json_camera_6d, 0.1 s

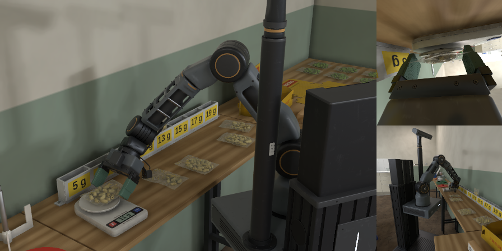R -217 176 1392, -43 85 -30, 81 22 -54, 94. Base. Camera 758, 0 -92 -39
{"arm": {"position": [-0.217, 0.176, 1.392], "rotation": [0.392, 0.473, 0.789, 0.814, 0.220, -0.537], "gripper": 0.094}, "base": [0.000, 0.000, 0.000]}

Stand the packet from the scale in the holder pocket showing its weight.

{"arm": {"position": [-0.215, 0.175, 1.395], "rotation": [0.307, 0.613, 0.728, 0.815, 0.225, -0.534], "gripper": 0.094}, "base": [0.000, 0.000, 0.000]}
